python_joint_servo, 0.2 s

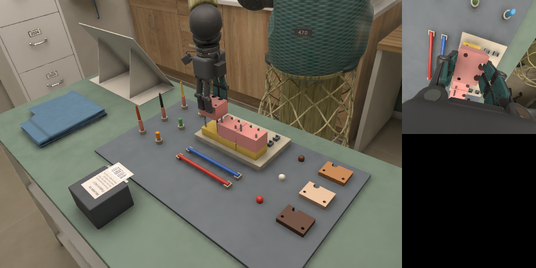R joints 149 10 14 121 -30 -34 -40, 624 -163 155, 0 0 -100, -95 30 0, 54. Torso joints 647. Base. Camera 1342 215 618, -70 -42 -58, -45 89 -10
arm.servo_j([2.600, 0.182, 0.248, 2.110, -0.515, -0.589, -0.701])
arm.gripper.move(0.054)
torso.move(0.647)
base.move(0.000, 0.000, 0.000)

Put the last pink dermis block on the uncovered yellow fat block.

arm.servo_j([2.579, 0.173, 0.241, 2.112, -0.522, -0.562, -0.696])
arm.gripper.move(0.044)
